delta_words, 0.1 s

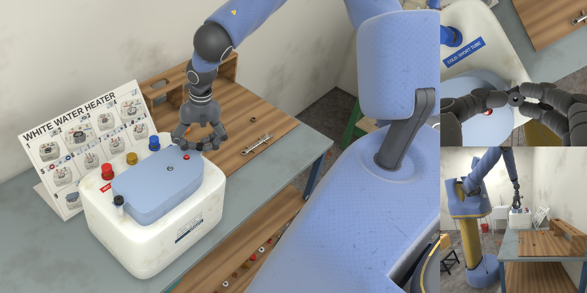R -6 851 863, 1 100 0, 97 -1 23, 14, tips 0 -19 158, 15 17 160, -15 18 160. Base. Camera 1113, 5 70 71, 100 -7 0

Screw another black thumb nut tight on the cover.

R up 1 near 1 cw 24 close 14t500506497i500495497m500494497 B500500500
